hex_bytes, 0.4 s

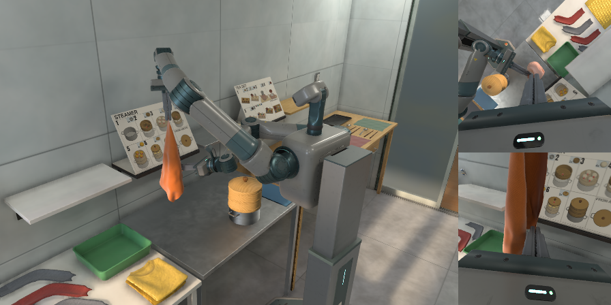R -221 742 1508, -87 28 40, 42 0 91, 2. L -259 491 1485, 5 98 -20, -96 0 -27, 2. Base. Camera 1126, 1 40 92, 100 -1 0

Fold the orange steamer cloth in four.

802813805800800800FFF7F07F57FB800800800FFA7978CB7DC
